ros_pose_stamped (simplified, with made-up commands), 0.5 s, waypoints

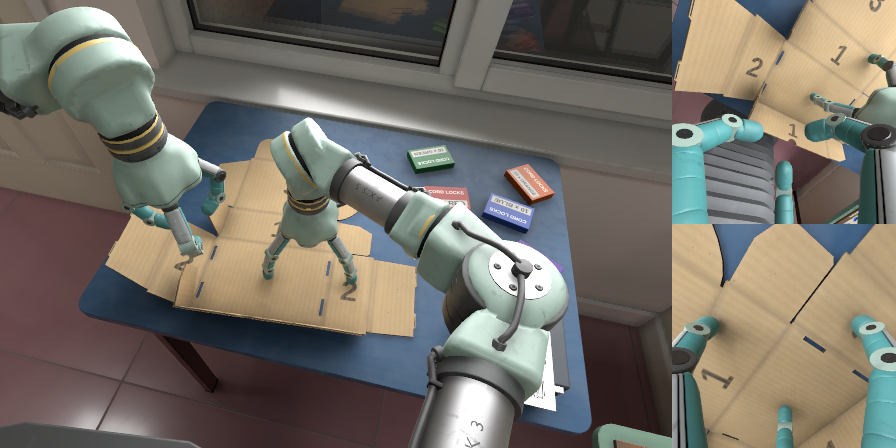R 560 -149 15, 1 0 -100, -100 -5 -1, 142, tips 0 -78 146, 70 41 146, -68 41 146. L 488 -2 170, 0 -11 -99, 85 -52 5, 46, tips 0 31 133, 27 -15 133, -27 -16 133. Base. Camera 194 -214 620, 58 4 -81, 10 -99 2
right_pose: {position: {x: 0.5601, y: -0.1486, z: 0.0150}, orientation: {x: -0.724, y: 0.689, z: -0.002, w: 0.002}}
right_gripper: {position: 0.1421}
right_thumb: {thumb_x: 0.0000, thumb_y: -0.0783, thumb_z: 0.1464}
right_index: {index_x: 0.0702, index_y: 0.0406, index_z: 0.1461}
right_middle: {middle_x: -0.0682, middle_y: 0.0410, middle_z: 0.1460}
left_pose: {position: {x: 0.4884, y: -0.0022, z: 0.1705}, orientation: {x: 0.871, y: 0.488, z: -0.028, w: 0.045}}
left_gripper: {position: 0.0458}
left_thumb: {thumb_x: 0.0000, thumb_y: 0.0307, thumb_z: 0.1329}
left_index: {index_x: 0.0268, index_y: -0.0152, index_z: 0.1326}
left_middle: {middle_x: -0.0270, middle_y: -0.0157, middle_z: 0.1326}
base: {forward: 0.0000, left: 0.0000, turn_left: 0.000}

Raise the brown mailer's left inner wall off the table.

right_pose: {position: {x: 0.5671, y: -0.1267, z: 0.0286}, orientation: {x: -0.723, y: 0.690, z: -0.006, w: 0.000}}
right_gripper: {position: 0.1410}
right_thumb: {thumb_x: 0.0000, thumb_y: -0.0789, thumb_z: 0.1466}
right_index: {index_x: 0.0678, index_y: 0.0390, index_z: 0.1472}
right_middle: {middle_x: -0.0690, middle_y: 0.0395, middle_z: 0.1464}
left_pose: {position: {x: 0.4890, y: -0.0020, z: 0.1695}, orientation: {x: 0.871, y: 0.488, z: -0.028, w: 0.045}}
left_thumb: {thumb_x: 0.0000, thumb_y: 0.0312, thumb_z: 0.1335}
left_index: {index_x: 0.0271, index_y: -0.0155, index_z: 0.1328}
left_middle: {middle_x: -0.0264, middle_y: -0.0160, middle_z: 0.1330}
